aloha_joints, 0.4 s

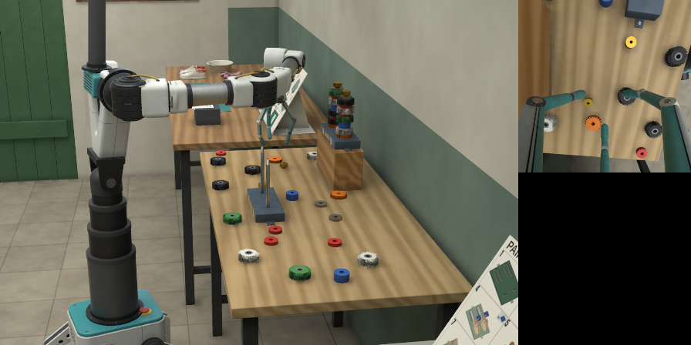R joints 94 14 -86 65 -91 94 92, 619 33 122, -2 0 -100, -76 65 1, 82, tips 0 -48 199, 41 24 199, -41 24 199. Torso joints 303. Base. Camera -484 -2219 917, 40 85 -34, 91 -42 0
[1.644, 0.238, -1.500, 1.134, -1.596, 1.648, 1.608, 0.47, 0.000, -0.048, 0.199, 0.041, 0.024, 0.199, -0.041, 0.024, 0.199, 0.303, 0.000, 0.000, 0.000]

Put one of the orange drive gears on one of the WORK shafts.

[1.590, -0.092, -1.528, 0.633, -1.644, 1.557, 1.436, 0.48, 0.000, -0.049, 0.199, 0.042, 0.024, 0.199, -0.042, 0.024, 0.199, 0.303, 0.000, 0.000, 0.000]
